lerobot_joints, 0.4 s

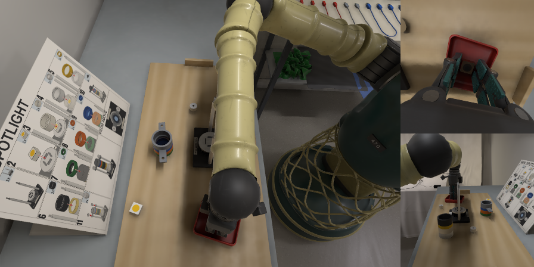R joints 114 23 72 91 -68 -82 -77, 778 11 41, 0 1 -100, 66 75 0, 34. Torso joints 414. Camera 895 86 655, -25 -46 -85, -91 41 5
{"j1.pos": 113.6, "j2.pos": 23.4, "j3.pos": 71.6, "j4.pos": 90.5, "j5.pos": -68.1, "j6.pos": -81.5, "j7.pos": -76.8, "grip.pos": 31, "t1.pos": 414.1}

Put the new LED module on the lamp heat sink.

{"j1.pos": 114.9, "j2.pos": 23.2, "j3.pos": 71.9, "j4.pos": 89.4, "j5.pos": -66.7, "j6.pos": -82.7, "j7.pos": -77.7, "grip.pos": 31, "t1.pos": 414.2}
